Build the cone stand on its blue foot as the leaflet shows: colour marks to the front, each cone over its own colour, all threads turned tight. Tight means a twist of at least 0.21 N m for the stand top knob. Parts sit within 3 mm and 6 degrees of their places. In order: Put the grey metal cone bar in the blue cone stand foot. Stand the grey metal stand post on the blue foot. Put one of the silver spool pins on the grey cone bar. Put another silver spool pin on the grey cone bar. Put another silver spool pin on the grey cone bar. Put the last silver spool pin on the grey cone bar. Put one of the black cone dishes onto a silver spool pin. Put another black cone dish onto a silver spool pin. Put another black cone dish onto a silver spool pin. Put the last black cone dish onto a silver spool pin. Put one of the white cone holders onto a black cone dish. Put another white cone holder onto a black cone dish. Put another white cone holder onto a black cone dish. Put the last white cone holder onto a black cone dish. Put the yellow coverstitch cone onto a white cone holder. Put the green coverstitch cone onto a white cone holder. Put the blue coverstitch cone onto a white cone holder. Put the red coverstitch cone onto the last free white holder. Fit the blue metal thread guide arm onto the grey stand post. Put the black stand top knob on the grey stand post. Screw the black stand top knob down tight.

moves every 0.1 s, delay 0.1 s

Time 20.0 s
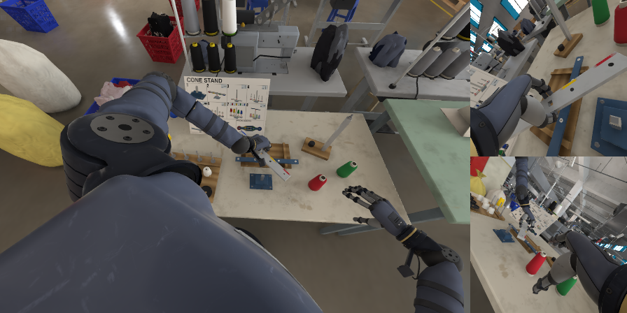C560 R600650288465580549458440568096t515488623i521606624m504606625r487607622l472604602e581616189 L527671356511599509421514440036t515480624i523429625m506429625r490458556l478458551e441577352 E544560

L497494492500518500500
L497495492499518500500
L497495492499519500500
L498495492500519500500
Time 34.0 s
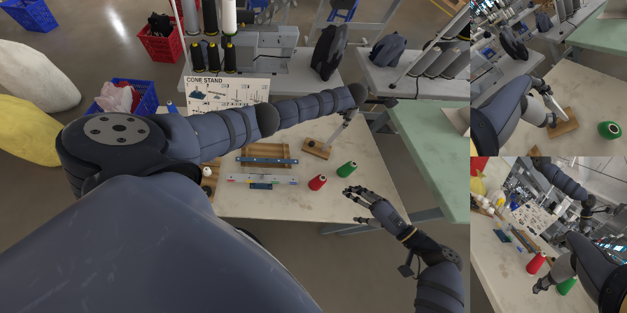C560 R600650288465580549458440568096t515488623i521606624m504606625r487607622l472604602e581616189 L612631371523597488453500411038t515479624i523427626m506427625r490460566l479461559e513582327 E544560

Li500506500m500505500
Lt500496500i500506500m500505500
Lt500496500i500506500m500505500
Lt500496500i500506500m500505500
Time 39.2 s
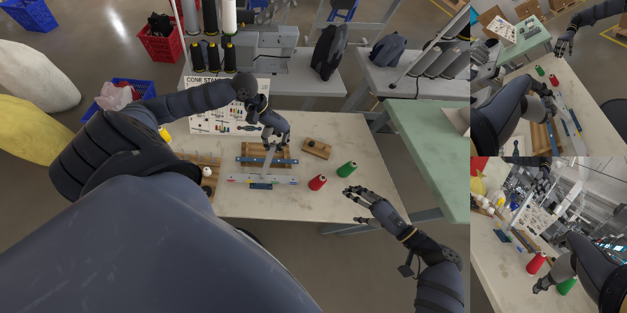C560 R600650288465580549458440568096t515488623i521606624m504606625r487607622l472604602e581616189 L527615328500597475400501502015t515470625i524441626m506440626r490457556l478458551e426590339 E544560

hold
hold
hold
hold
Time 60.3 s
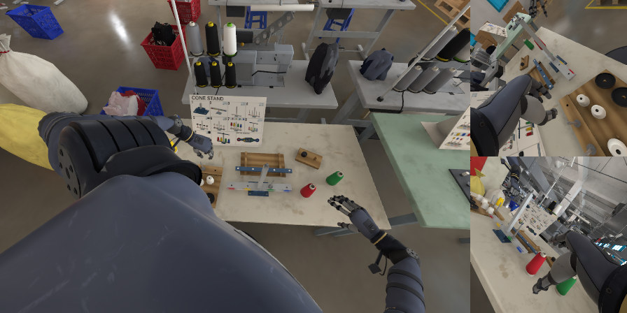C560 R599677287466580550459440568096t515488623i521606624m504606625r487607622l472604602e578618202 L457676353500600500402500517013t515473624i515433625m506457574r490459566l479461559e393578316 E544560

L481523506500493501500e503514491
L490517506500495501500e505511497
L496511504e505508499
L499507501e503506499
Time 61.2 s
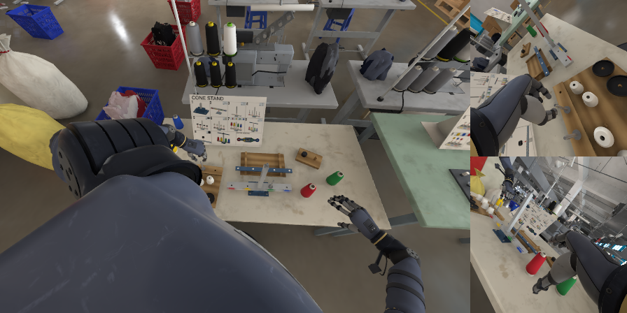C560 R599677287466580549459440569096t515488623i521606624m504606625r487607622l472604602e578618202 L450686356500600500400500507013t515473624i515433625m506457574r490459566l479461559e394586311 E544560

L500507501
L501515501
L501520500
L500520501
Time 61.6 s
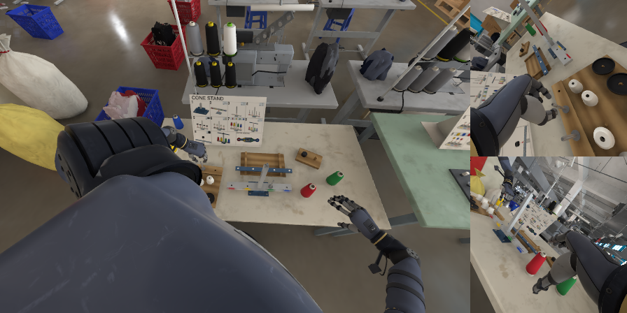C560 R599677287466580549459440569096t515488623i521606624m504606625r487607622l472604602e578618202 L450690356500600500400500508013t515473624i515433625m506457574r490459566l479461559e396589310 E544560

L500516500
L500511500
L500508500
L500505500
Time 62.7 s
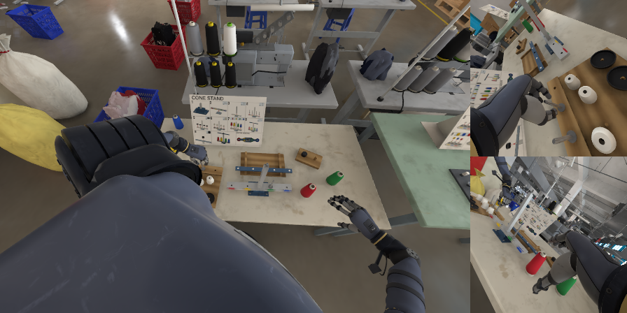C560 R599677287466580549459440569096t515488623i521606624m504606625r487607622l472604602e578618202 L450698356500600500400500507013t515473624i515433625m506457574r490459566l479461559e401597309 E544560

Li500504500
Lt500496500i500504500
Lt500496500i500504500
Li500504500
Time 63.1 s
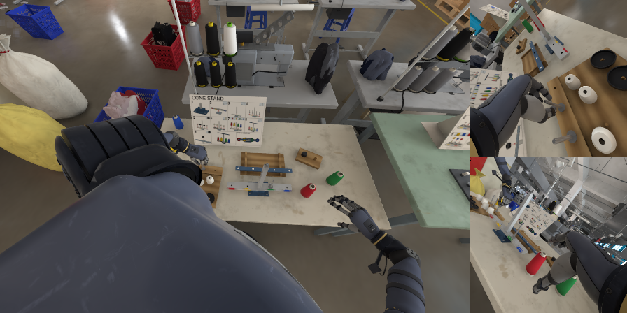C560 R599677287466580549459440569096t515488623i521606624m504606625r487607622l472604602e578618202 L450698356500600500400500507005t515467624i516438625m506457574r490459566l479461559e401597309 E544560

Lt500496500i500504500
Lt499496500i500504500
Lt499496500i500504500
Li501505500
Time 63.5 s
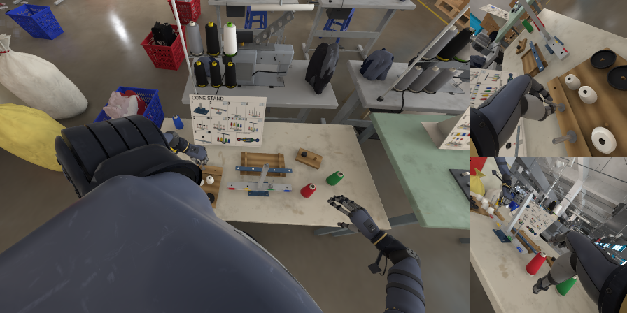C560 R599677287466580549459440569096t515488623i521606624m504606625r487607622l472604602e578618202 L450698356500600500400500507000t515463625i516442625m506456574r490459566l479461559e401597309 E544560

Lt501497499i501503499r500500499
Lt501493497i501507497m500500497r500500497l500500498
L500498500t501491497i501507497l501500497
L500493500t501490497i501508497m500500497r500500497
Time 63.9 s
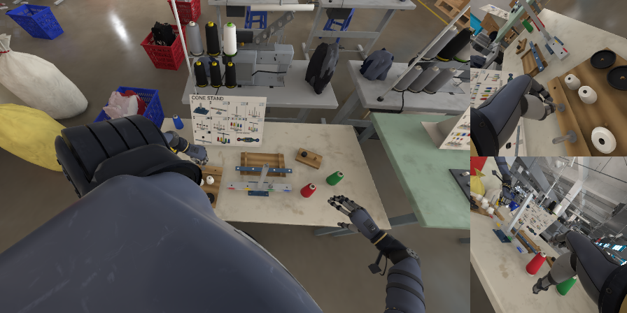C560 R599677287466580549459440569096t515488623i521606624m504606625r487607622l472604602e578618202 L450698356500600500400500507000t515462624i516444625m506456573r490459565l478461558e401597309 E544560

L500491500m500500497r500500497l501499497
L500493499t501493498i501507498m500500497
L500496499t501496499i501504499m500500497r500500497l500500498
Lm500500497r500499498l500499498
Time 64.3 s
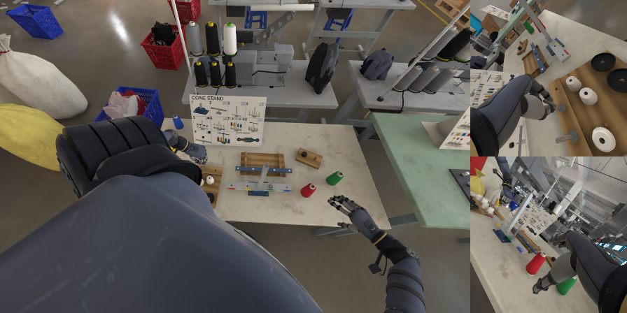C560 R599677287466580549459440569096t515488623i521606624m504606625r487607622l472604602e578618202 L450695356500600500400500507000t515462624i516443625m506456569r490459561l479460555e399594309 E544560

Ll500499499
Li500504499m500500499l500499500
hold
L502496500
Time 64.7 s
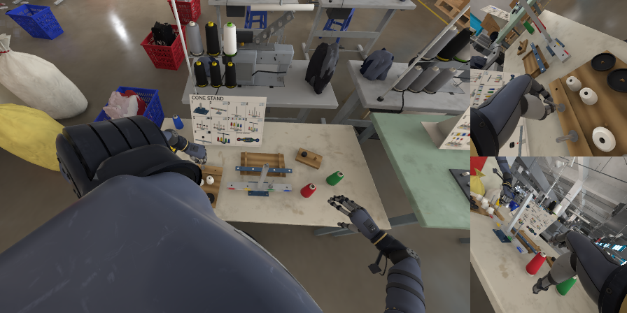C560 R599677287466580549459440569096t515488623i521606624m504606625r487607622l472604602e578618202 L450695356500600500400500507000t515462624i516443626m506456567r490459560l478459554e399594309 E544560

L506489499500499500500e494490504
L515484496500496500500e492485505
L527483492500494500500e493485506
L537484489500492500500e496486510
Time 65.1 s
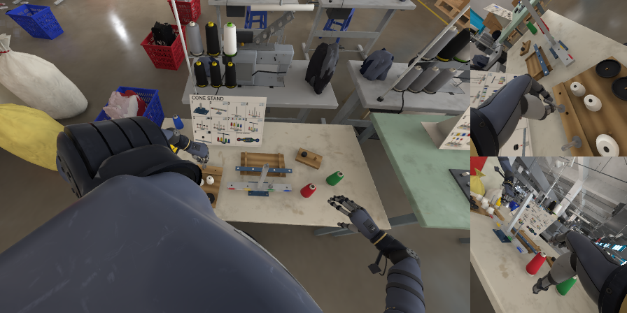C560 R600678287466580549459440569096t515488623i521606624m504606625r487607622l472604602e578618202 L455690355500600500400500504000t515462624i516443626m506456567r490459560l478459554e397591310 E544560

L544485486500489500500
L544487484500487500500
L539491484500488499500e504498509
L535493485499489498500i501506498m500500501e504519486
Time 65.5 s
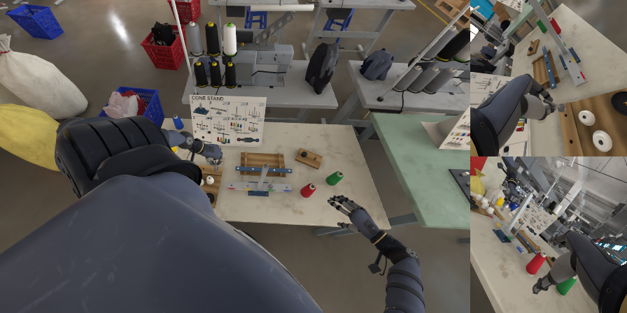C560 R599678287466580549459440569096t515488623i521606624m504606625r487607622l472604602e578618202 L472684349499600501401499488000t515462624i516443626m506456567r490459560l478459554e397584317 E544560

L537494483499487499500i501505499e506538463
L540495481500484500500e515550449
L543496479501483500500r500500501e526554442
L545498478501482501500
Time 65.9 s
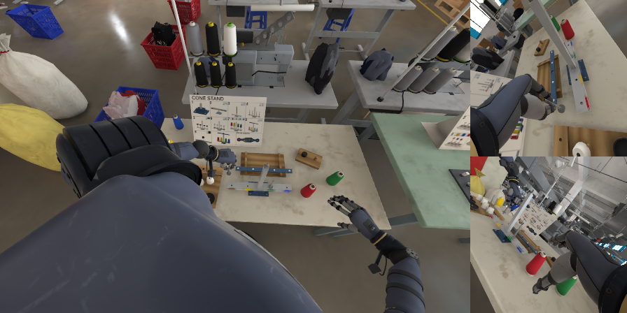C560 R600678287466580549459440569096t515488623i521606624m504606625r487607622l472604602e579618202 L490682341501600499406501467000t515462624i516443626m506456568r490459560l478459554e401599304 E544560

L544500478501483501500t501494498i501506497
L539503479501486500500m500500499r500500499
L530506481500489500500t501492497i501507497m500500498r500499498l500500499
L519509487500493500500t501495499i500504499
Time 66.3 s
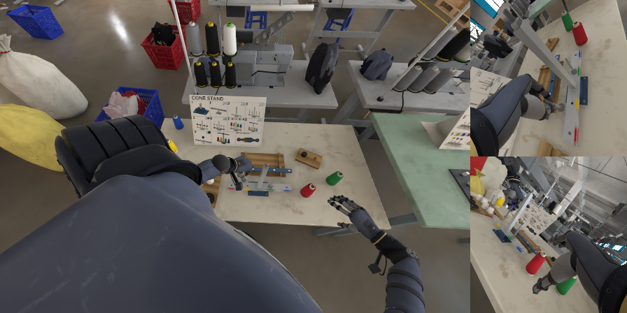C560 R599678287466580549459440569096t515488623i521606624m504606625r487607622l472604602e578618202 L507683331501600500416501446000t516462624i517444625m506456568r490459560l478459554e417618280 E544560

L510510492500496500500t501496499m500500499l501500500
L503508497m500500501r500500501
L500505500501500500500r500501501
L500502500
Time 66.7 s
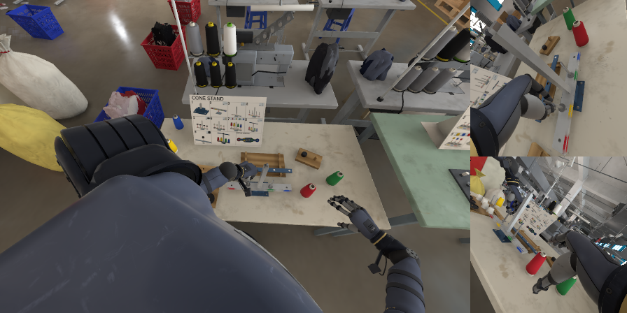C560 R599678287466580549459440569096t515488623i521606624m504606625r487607622l472604602e578618202 L511686328500600500419500441000t516462624i516443626m506456567r490458559l479459554e426622273 E544560

hold
hold
hold
hold
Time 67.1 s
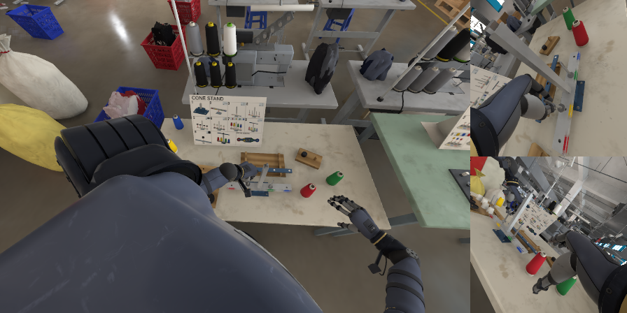C560 R599678287466580550459440569096t515488623i521606624m504606625r487607622l472604602e578618202 L512687328500600500419501441000t516462624i516443626m506456567r490459560l479459554e426622273 E544560

L500501500
L501502499
L502504499
L501506500
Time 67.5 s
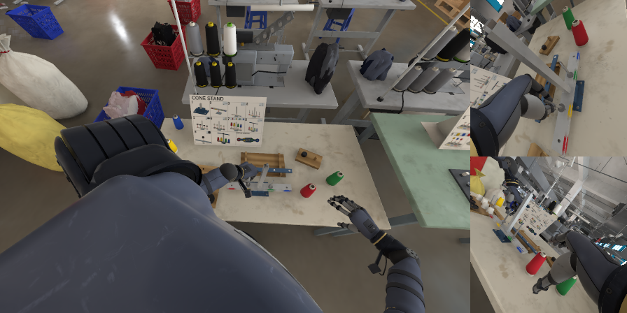C560 R599678287466580549459440569096t515488623i521606624m504606625r487607622l472604602e578618202 L512687328500600500419501442000t516462624i516443626m506456567r490459560l479459554e426622272 E544560

L500507500
L500507500
L499506500
L499506500
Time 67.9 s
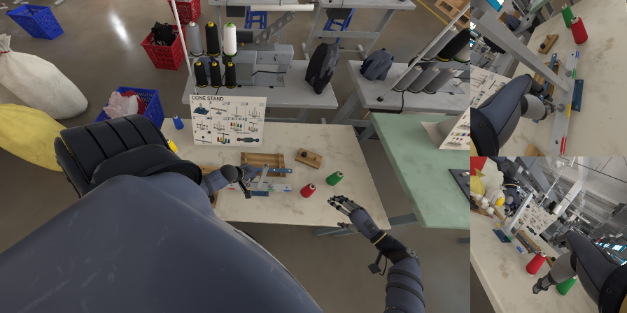C560 R599678287466580549459440569096t515488623i521606624m504606625r487607622l472604602e578618202 L512690328500600500419501442000t516462624i516443626m506456567r490459560l479459554e427622272 E544560

L498506500
L499504499
hold
hold
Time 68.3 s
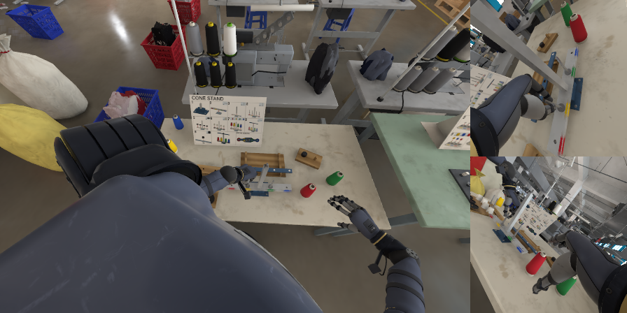C560 R599678287466580549459440569096t515488623i521606624m504606625r487607622l472604602e578618202 L512693328500600500419501442000t516462624i516443626m506456567r490459560l479459554e427622273 E544560

L499500500
Lt500496499m500500501r500500501l500501501
hold
hold
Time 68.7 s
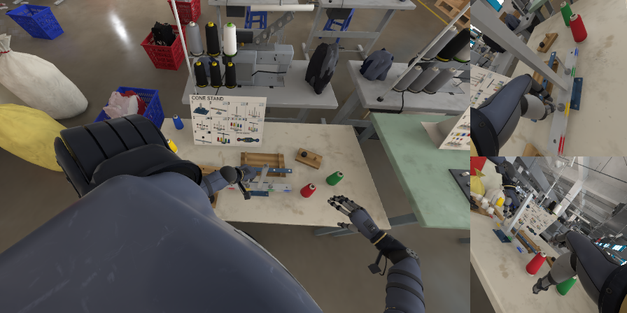C560 R599678287466580549459440569096t515488623i521606624m504606625r487607622l472604602e578618202 L511693328500600500419501442000t516462625i516443626m506456568r490459561l479460555e427622273 E544560

Lt500498499i501502499
Lt501500500i500499500m500500499r500500499l500499499
Lt500501500i500498500
Lt500503500i499497500
Lt500504500i499496500
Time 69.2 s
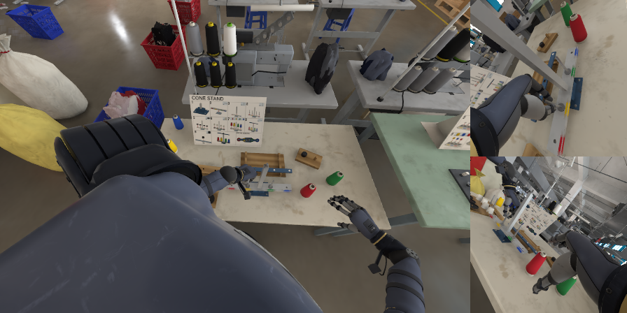C560 R599678287466580549459440569096t515488623i521606624m504606625r487607622l472604602e578618202 L511693328500600500419501442000t516463625i516442626m506456568r490459560l478459554e427622273 E544560

Lt500509500i499492500m500500502r500500502l500500501
Lt500508500m500501503r500501503l500500502
Lm500501504r500502503l500500503
Lm500501504r500501503l500500502
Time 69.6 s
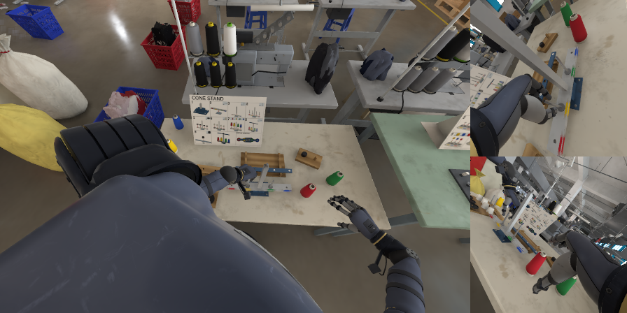C560 R599678287466580549459440569096t515488623i521606624m504606625r487607622l472604602e578618202 L511693328500600500419501442011t516471625i515434625m506456570r490459562l478459555e427622273 E544560

Lm500500502l500500502
Lm500500502r500500502
L500499500r500500502l500500501
L500493500m500500502l501502502
L500484500
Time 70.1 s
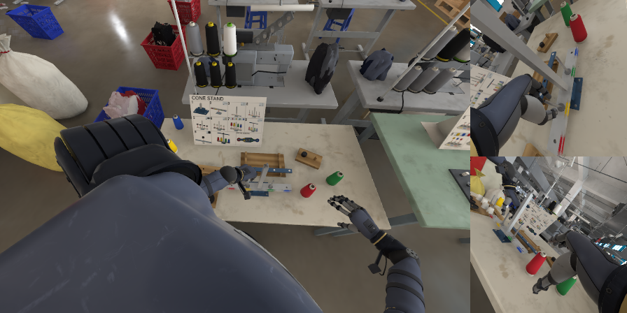C560 R599678287466580549459440569096t515488623i521606624m504606625r487607622l472604602e578618202 L511692328500600500419501442013t516473624i515433626m506457573r490460565l478459558e427622273 E544560

L498478501500499501500l500501501
L494476503500498501500l500500501
L484478506500496501500
L470481511501493501500
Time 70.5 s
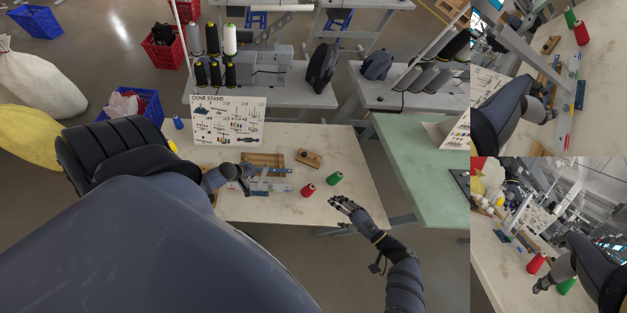C560 R599678287466580549459440569096t515488623i521606624m504606625r487607622l472604602e578618202 L510684329500600501420500440013t516473624i515433626m506457574r490460566l478461559e425621272 E544560

L458485516502490501500
L452489518502488502500
L450493518502487503500
L449495518503486503500
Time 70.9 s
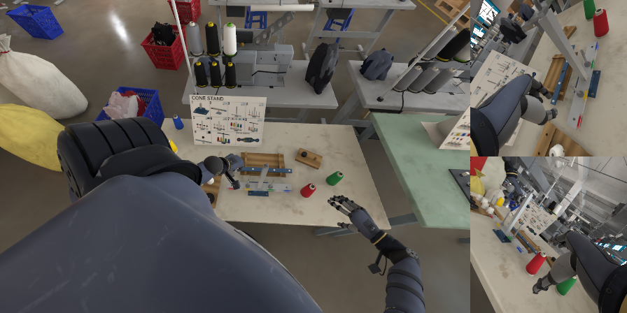C560 R599678287466580550459440568096t515488623i521606624m504606625r487607622l472604602e578618202 L494677335498600503429500430013t516473624i515433626m506457574r490460566l479461560e415616268 E544560

L449497518503485503500
L450498518502485503500
L450500518502485504500
L449503518502486504500
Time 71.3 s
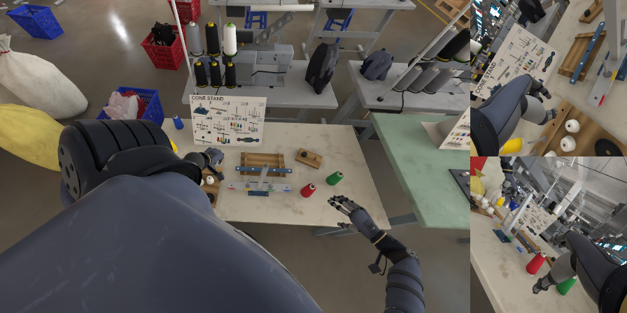C560 R599678287466580550459440568096t515488623i521606624m504606625r487607622l472604602e578618202 L471675343493600505446500416013t516473624i515433626m506457574r490460566l479461560e409610262 E544560

L449506518501487503500
L450508519501488503500
L453511518501489503500
L459514517501491503500
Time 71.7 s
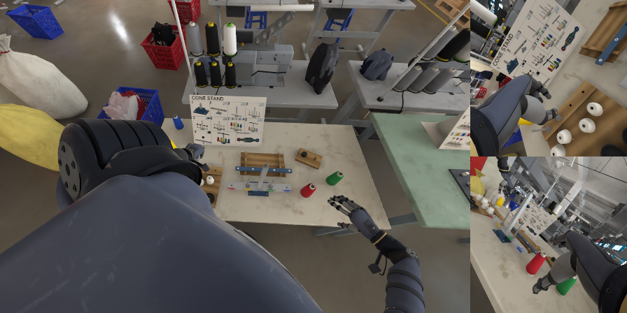C560 R599678287466580550459440568096t515488623i521606624m504606625r487607622l472604602e578618202 L446678352487599505466500406013t516473624i515433626m506457574r490460566l479461560e406607261 E544560

L468515514501493502500
L478514510501496502500
L488512506501498501500
L496509502
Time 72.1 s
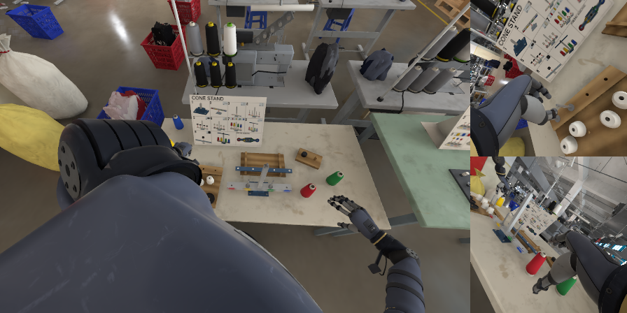C560 R599678287466580549459440569096t515488623i521606624m504606625r487607622l472604602e578618202 L433684358484599504475500403013t516473624i515433626m506457574r490460566l479461560e406608263 E544560

L500505500
hold
hold
L500500500
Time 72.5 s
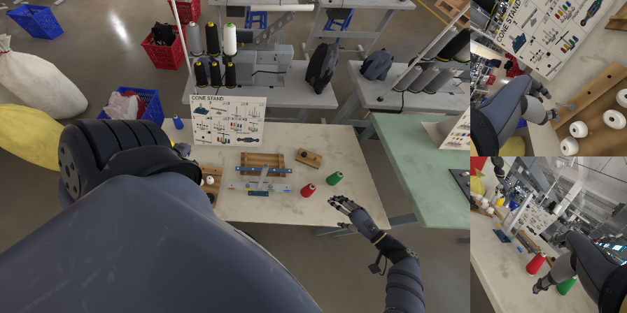C560 R599678287466580549459440569096t515488623i521606624m504606625r487607622l472604602e578618202 L432686358484599505475500403013t516473624i515433626m506457574r490460566l479461560e407609263 E544560

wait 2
L500508501
L500515502
L501519502
L501519501
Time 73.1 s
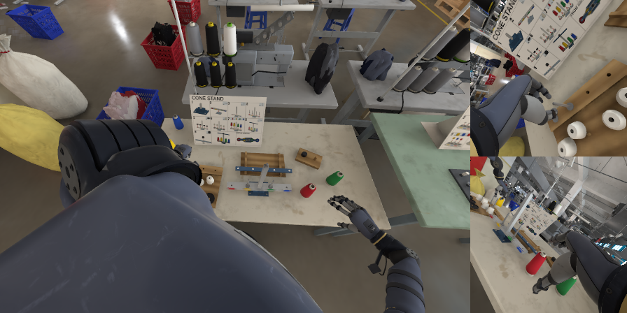C560 R599678287466580550459440569096t515488623i521606624m504606625r487607622l472604602e578618202 L433691359484599505475500403013t516473624i515433626m506457574r490460566l479461560e408610264 E544560

L500517500
L500512500
L500508500
L500504500
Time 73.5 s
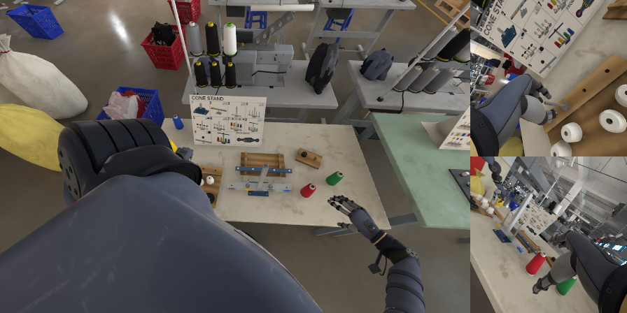C560 R599678287466580549459440569096t515488623i521606624m504606625r487607622l472604602e578618202 L432697359484599505475500403013t516473624i515433626m506457574r490460566l479461560e411613266 E544560

L500502500
hold
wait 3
Lt499495500i500505500
hold
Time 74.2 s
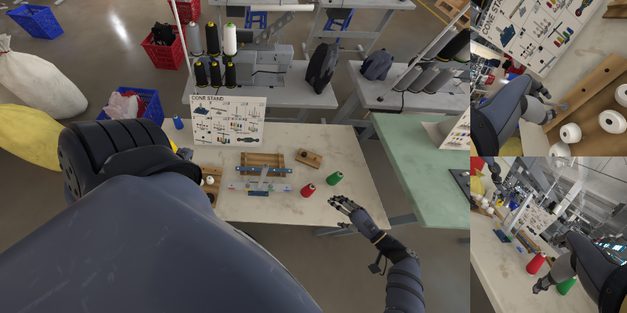C560 R599678287466580549459440569096t515488623i521606624m504606625r487607622l472604602e578618202 L433698359484599505475500403013t516473624i515433626m506457574r490460566l479461560e412613266 E544560

Lt499495500i500506500
Lt500495500i501506500
Lt500495500i501506500
Li501506500
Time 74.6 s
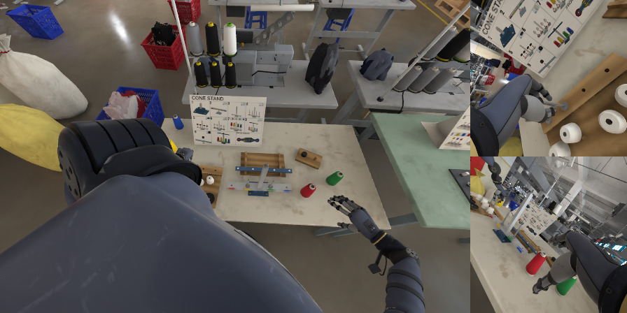C560 R599678287466580549459440569096t515488623i521606624m504606625r487607622l472604602e578618202 L433698359484599505475500403004t515467625i515439626m506457574r490460566l479461560e412613266 E544560

Lt500495500i500506500
Lt500499500i500506500
Lt501496498i501504498m500500499l500500499
Lt501492497i501508496m500500497r500499498l500500498
